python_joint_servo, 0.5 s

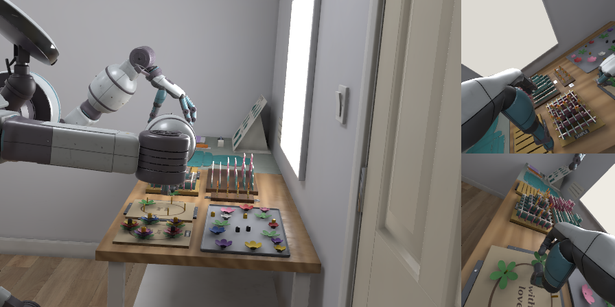R joints 123 5 -92 106 66 -56 34, 543 343 39, 0 0 -100, 29 96 0, 10, tips 24 36 133, 26 79 135, 9 54 85. L joints 23 67 57 117 79 -101 7, 501 623 242, 0 0 -100, -100 0 0, 119, tips 21 14 152, 30 -130 154, 6 -130 154. Torso joints 276. Camera 742 -1548 538, -1 98 -18, 100 2 7
right.servo_j([2.146, 0.083, -1.606, 1.843, 1.156, -0.985, 0.597])
right.gripper.move(0.010)
right.move_thumb(0.024, 0.036, 0.133)
right.move_index(0.026, 0.079, 0.135)
right.move_middle(0.009, 0.054, 0.085)
left.servo_j([0.397, 1.166, 1.003, 2.043, 1.379, -1.754, 0.125])
left.gripper.move(0.119)
left.move_thumb(0.021, 0.014, 0.152)
left.move_index(0.030, -0.130, 0.154)
left.move_middle(0.006, -0.130, 0.154)
torso.move(0.276)

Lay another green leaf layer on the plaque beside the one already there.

right.servo_j([2.143, 0.085, -1.608, 1.853, 1.126, -1.003, 0.650])
right.gripper.move(0.007)
right.move_thumb(0.024, 0.037, 0.133)
right.move_index(0.026, 0.077, 0.134)
right.move_middle(0.009, 0.054, 0.084)
